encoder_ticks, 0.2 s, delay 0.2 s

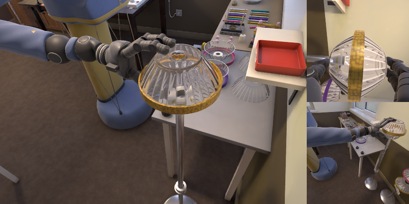R joints 78 87 -93 111 14 -22 84, 872 -625 1187, 100 1 -5, 5 0 100, 138, tips 0 -82 177, 15 78 178, -15 78 178. Torso joints 724. Base. Camera 1082 -972 1500, -42 56 -71, 85 51 -10
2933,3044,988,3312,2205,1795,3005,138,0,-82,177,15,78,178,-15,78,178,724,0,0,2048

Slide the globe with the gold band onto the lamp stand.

2901,3032,974,3299,2255,1800,2987,123,0,-68,180,15,69,180,-15,69,180,724,0,0,2048
